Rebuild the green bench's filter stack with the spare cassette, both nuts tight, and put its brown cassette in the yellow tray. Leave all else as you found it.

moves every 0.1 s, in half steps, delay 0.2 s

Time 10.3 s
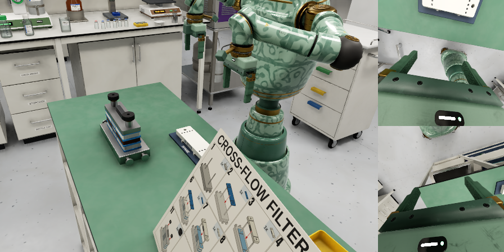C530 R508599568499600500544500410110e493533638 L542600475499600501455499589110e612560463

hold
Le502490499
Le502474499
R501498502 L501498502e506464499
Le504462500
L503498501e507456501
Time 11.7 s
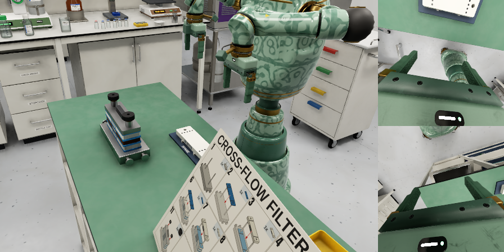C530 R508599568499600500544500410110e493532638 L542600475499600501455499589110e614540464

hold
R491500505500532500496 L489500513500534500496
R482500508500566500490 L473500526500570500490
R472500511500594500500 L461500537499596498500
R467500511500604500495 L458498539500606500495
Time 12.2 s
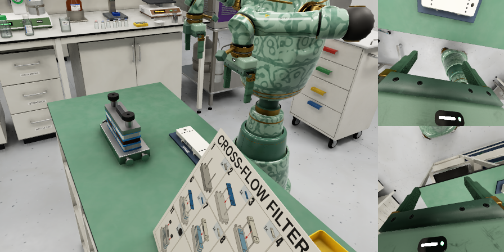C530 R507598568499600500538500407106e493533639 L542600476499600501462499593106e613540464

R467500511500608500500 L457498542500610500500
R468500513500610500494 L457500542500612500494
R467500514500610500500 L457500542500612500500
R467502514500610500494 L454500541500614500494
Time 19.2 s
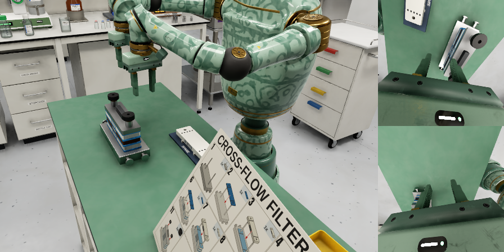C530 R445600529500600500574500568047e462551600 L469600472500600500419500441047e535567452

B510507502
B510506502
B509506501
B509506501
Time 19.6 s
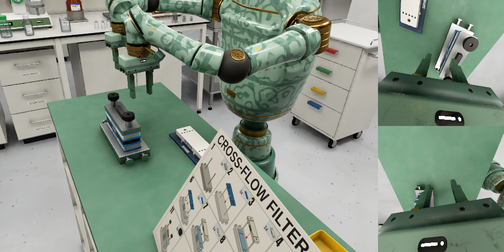C530 R443600524500600500573500568047e460551596 L467600467500600500420500440047e533567448

B509506501
B509506502
B508506502
B508505501
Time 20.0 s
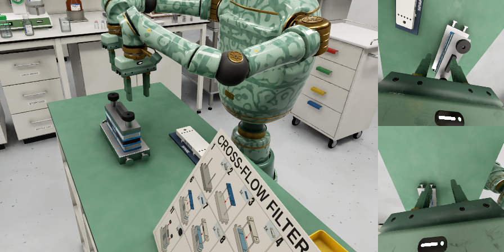C530 R441600520500600500573500568047e458551591 L465600463500600500420500440047e531567443

B507505501
B507504501
B506504501
B506504501
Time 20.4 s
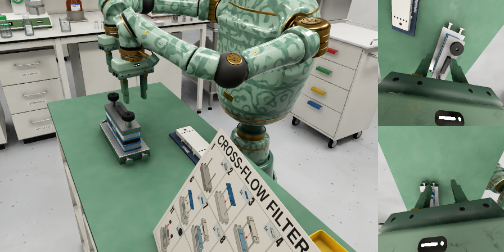C530 R439600516500600500573500569047e456551587 L464600459500600500420500440047e530567440

B505503501
B504503501
L501498502 B503502500
B503502500
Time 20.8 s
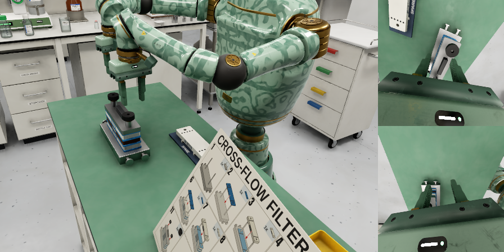C530 R438600513500600500573500569047e454551584 L463600456500600500420500440047e529567437

hold
hold
hold
hold
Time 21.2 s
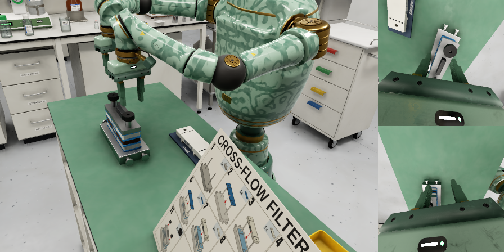C530 R437600512500600500572500569047e454551583 L463600455500600500420500440047e529566436

hold
hold
hold
hold
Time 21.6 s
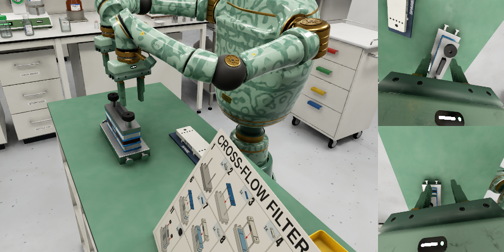C530 R437600512500600500572500569047e454551583 L463600455500600500420500440047e529566436

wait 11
L495506485
L491516471
L489524468
L493526475501500502500
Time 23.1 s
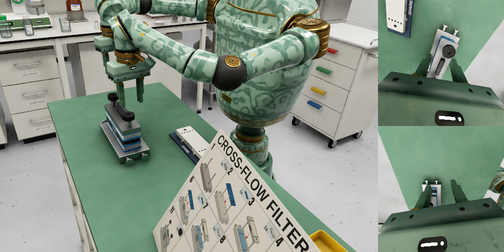C530 R437600512500600500572500569047e454551583 L462601453500600500420500440047e529567436

L496526486
L500526496
L500526500
L500524500
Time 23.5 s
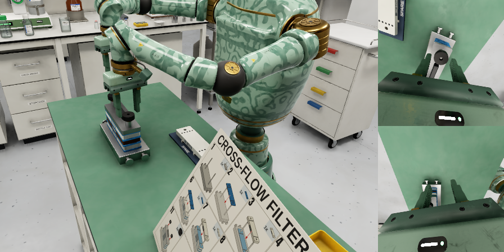C530 R437600512500600500572500569047e454551583 L460606448500600501420500440047e529571437

L501516502
L503506501500500500477
hold
hold
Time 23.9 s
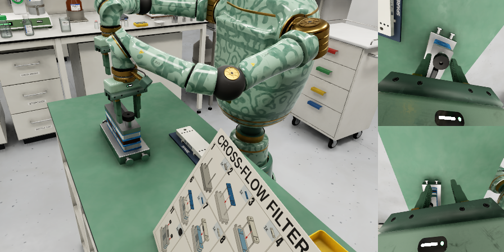C530 R437600512500600500572500569047e454551583 L460611449500600500420500440047e530574437

hold
L501498502500492500500
L501498502500452500500
L501498502498406501500
L501498502498380501500
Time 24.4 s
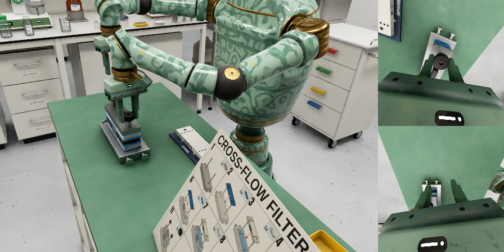C530 R437600512500600500572500569047e454551583 L460611448500600500421500438034e530574437

L503498501498378501500
L503498501498376501500
L503498501498378501500
L503498501498376501500
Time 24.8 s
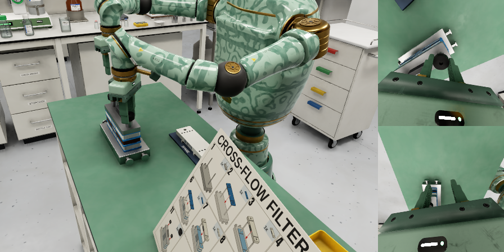C530 R437600512500600500572500569047e454551583 L460610448500600500486500401034e530570435

L504500503498376501500
L502500504498374501500
L502500504498376501500
L504500503498378501500
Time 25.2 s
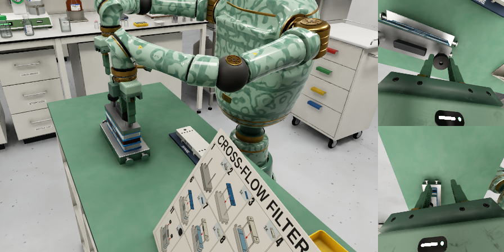C530 R437600512500600500572500569047e454551583 L460610448500600500567500426034e530566433

L504500503500376500500
L504500503500378500500
L502500504500378500500
L502500504500378500500
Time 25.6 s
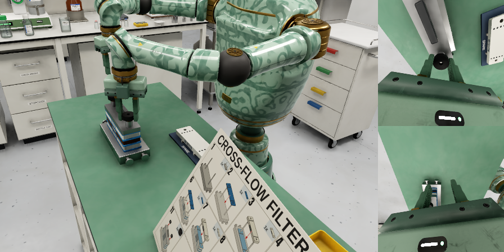C530 R437600512500600500572500569047e454551583 L460610448500600500600500506034e531561432

L502502504500378500500
L504502503498378501500
L504502503498376501500
L504502503498378501500
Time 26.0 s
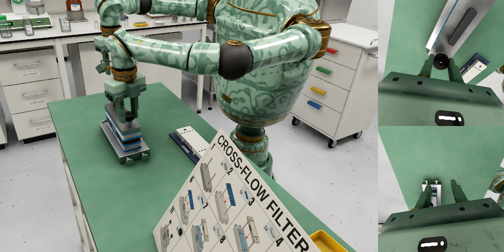C530 R438600512500600500572500569047e454551583 L460610448500600500559500581034e530556432

L504502503498378501500
L504502503498376501500
L504502503498378501500
L504502503497378499500e497472508
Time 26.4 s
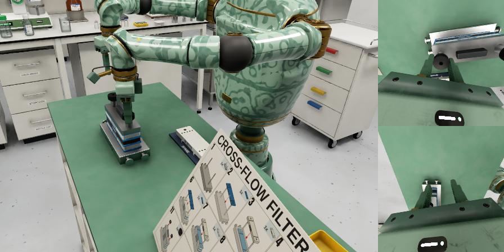C530 R437600512500600500573500569047e454551583 L460610448500600501474499597034e531552432

L504502500497384499500
L504502500497420499500
L504504500499462498515
L504504500499486498513
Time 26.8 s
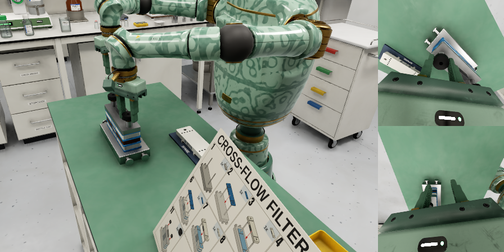C530 R437600512500600500572500569047e454551583 L460610448499600501409499542034e530546433

hold
hold
L501498502500510500500
L501498502500552500500
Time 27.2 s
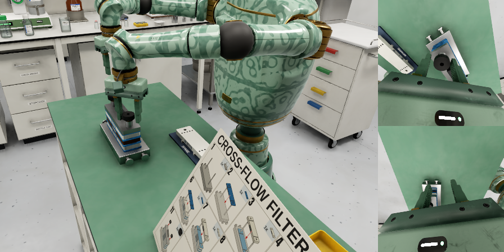C530 R438600512500600500572500569047e454551583 L460610448500600501403500525047e530545433

L502498499500596500500
L500498500500620500500
L500498500500624500500e500522496
L501498502500624500500
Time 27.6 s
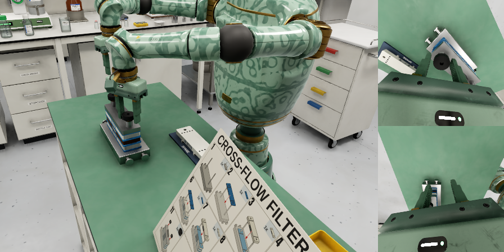C530 R437600512500600500572500569047e454551583 L460610448500600500417500556047e530548433

L501498502502624499500
L500500500500624500500
L500500500500624500500
L501500502499624498500
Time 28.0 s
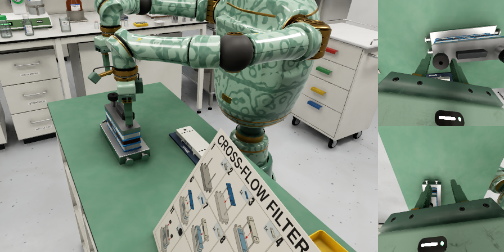C530 R437600512500600500573500569047e453551583 L460610449500600500493500600047e531553431

L501498502499624498500
L501498502500624500500
L500498500500622500500e501518502
L500500500500624500500
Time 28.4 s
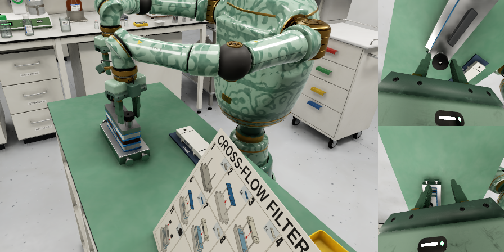C530 R437600512500600500572500569047e453551583 L460610449500600500573500568047e530558432

L500498500500626500500
L501500502500626500500
L500498500500624500500
L500500500500624500500
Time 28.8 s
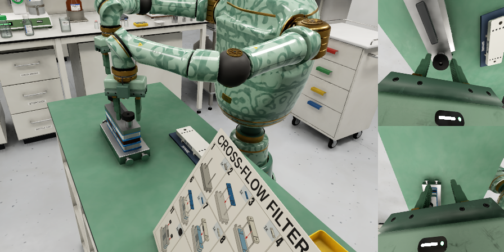C530 R437600512500600500572500569047e454551583 L460610448500600500599500486047e531563432

L500500500500624500500
L501498502500622500500
L501498502499626498500
L500498500500624500500
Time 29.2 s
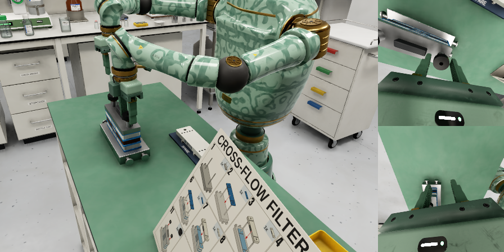C530 R437600512500600500572500569047e454551583 L460610448500600500551500414047e530568434

L502500499500624500500
L502498499500624500500
L501498502500616500500
L501498502500574500500
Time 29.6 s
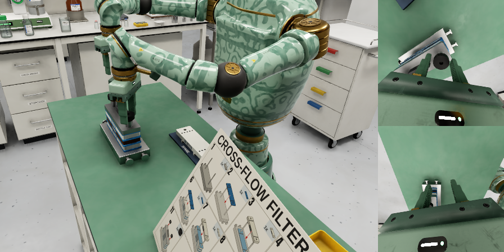C530 R437600512500600500572500569047e454551583 L460610448500600500465500406047e530572436

L500500500498530501500
hold
hold
L503500501502498499477
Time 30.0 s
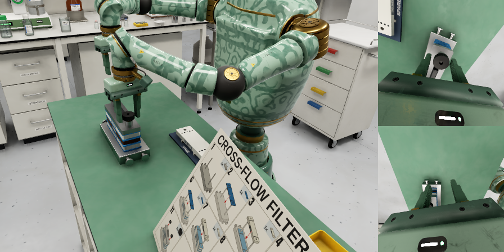C530 R437600512500600500572500569047e454551583 L460610448500600500420500440047e529574437

L503498501502490499500
L503498501500450500500
L503498501500406500500
L503498501500384500500
